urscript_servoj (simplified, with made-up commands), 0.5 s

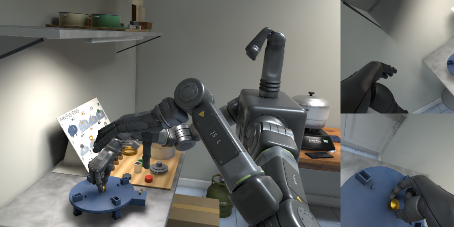R joints 54 3 -45 69 50 -71 -18, 551 61 935, 0 0 -100, 50 86 0, 3, tips 1 34 124, 30 59 125, 6 45 70, -10 41 62, -22 40 56. L joints 11 81 28 133 75 -83 38, 372 363 1222, 30 0 -95, -95 0 -30, 96, tips 15 12 123, 21 -106 124, 4 -106 125, -13 -107 122, -28 -104 102. Torso joints 359. Base. Camera 182 963 1510, 13 -95 -28, -99 -16 5
right: servoj([0.9402, 0.0551, -0.7875, 1.2017, 0.8641, -1.2467, -0.3116])
right: rq_move(247)
right: set_thumb([0.001, 0.034, 0.124])
right: set_index([0.030, 0.059, 0.125])
right: set_middle([0.006, 0.045, 0.070])
right: set_ring([-0.010, 0.041, 0.062])
right: set_little([-0.022, 0.040, 0.056])
left: servoj([0.1942, 1.4105, 0.4969, 2.3232, 1.3007, -1.4550, 0.6697])
left: rq_move(0)
left: set_thumb([0.015, 0.012, 0.123])
left: set_index([0.021, -0.106, 0.124])
left: set_middle([0.004, -0.106, 0.125])
left: set_ring([-0.013, -0.107, 0.122])
left: set_little([-0.028, -0.104, 0.102])
set_torso([0.359])
set_base([0.000, 0.000, 0.0000])

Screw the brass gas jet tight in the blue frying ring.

right: rq_move(255)
right: set_thumb([0.018, 0.046, 0.121])
right: set_index([0.021, 0.044, 0.119])
left: servoj([0.1942, 1.4096, 0.4976, 2.3231, 1.3006, -1.4558, 0.6690])
set_base([0.000, 0.000, -0.0001])
